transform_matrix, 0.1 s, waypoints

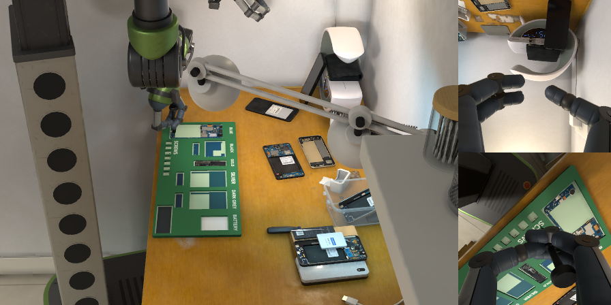R 157 71 58, 12 8 -99, 76 63 14, 0, tips 0 4 125, 12 -2 128, -12 3 128. L 438 165 303, 71 -29 -64, 35 94 -4, 24, tips 0 21 130, 12 -20 130, -12 -20 130. Base. Camera -116 -1398 1054, 23 78 -58, 96 -28 0
right matrix: -0.634 0.764 0.119 0.157 0.773 0.629 0.079 0.071 -0.014 0.142 -0.990 0.058; gripper: 0.000; thumb: 0.000 0.004 0.125; index: 0.012 -0.002 0.128; middle: -0.012 0.003 0.128
left matrix: -0.607 0.352 0.713 0.438 0.198 0.935 -0.293 0.165 -0.770 -0.036 -0.637 0.303; gripper: 0.024; thumb: 0.000 0.021 0.130; index: 0.012 -0.020 0.130; middle: -0.012 -0.020 0.130
base: 0.000 0.000 0.000

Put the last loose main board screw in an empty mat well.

right matrix: -0.634 0.764 0.119 0.157 0.773 0.630 0.078 0.071 -0.015 0.141 -0.990 0.060; thumb: 0.000 0.018 0.112; index: 0.012 -0.016 0.118; middle: -0.012 -0.009 0.120
left matrix: -0.607 0.352 0.712 0.438 0.199 0.935 -0.293 0.165 -0.769 -0.036 -0.638 0.303; index: 0.012 -0.020 0.131
